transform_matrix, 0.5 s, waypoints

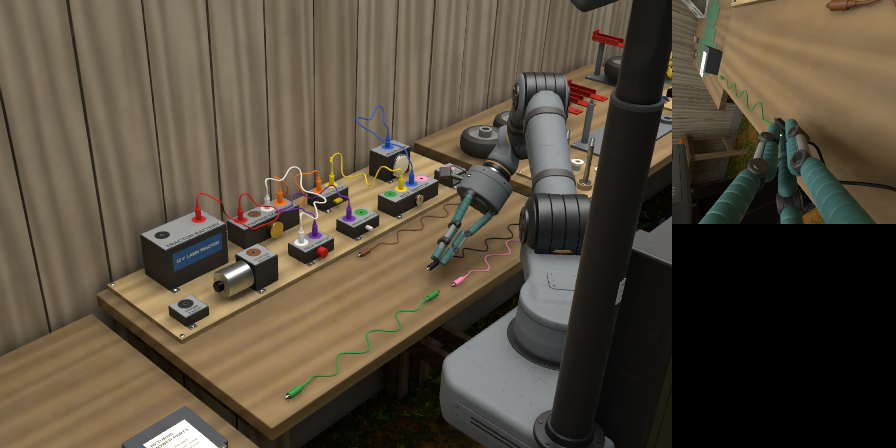R 448 -209 54, 0 80 -60, 90 -26 -35, 9. Base. Camera -398 932 937, 61 -61 -50, -70 -71 1
matrix: 0.441 0.898 -0.003 0.448 0.543 -0.264 0.797 -0.209 0.715 -0.353 -0.604 0.054; gripper: 0.009
base: 0.000 0.000 0.000

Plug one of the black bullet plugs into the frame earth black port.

matrix: 0.030 1.000 -0.004 0.435 0.816 -0.022 0.578 -0.024 0.578 -0.021 -0.816 0.093; gripper: 0.000
